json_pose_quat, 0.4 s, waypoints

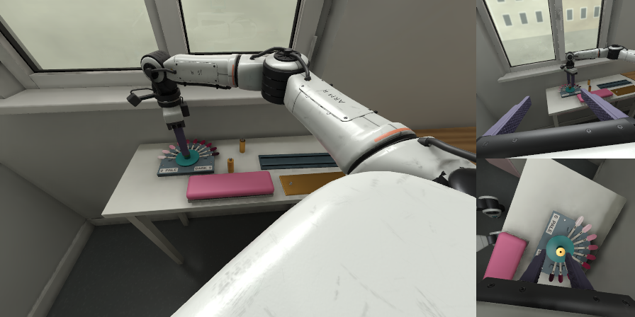R 594 -180 92, 0 0 -100, 95 -31 0, 50. L 328 238 367, 70 -64 -32, -67 -74 2, 128. Base. Head -40 45. Camera 133 -52 467, 55 -45 -71, -64 -77 0
{"right": {"position": [0.594, -0.180, 0.092], "rotation": [0.001, 0.810, 0.586, 0.002], "gripper": 0.050}, "left": {"position": [0.328, 0.238, 0.367], "rotation": [0.215, 0.762, -0.287, 0.540], "gripper": 0.128}, "base": [0.000, 0.000, 0.000], "head": [-0.691, 0.783]}

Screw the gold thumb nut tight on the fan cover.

{"right": {"position": [0.540, -0.188, 0.143], "rotation": [0.001, 0.810, 0.586, 0.001]}, "left": {"position": [0.327, 0.237, 0.367]}, "head": [-0.689, 0.782]}
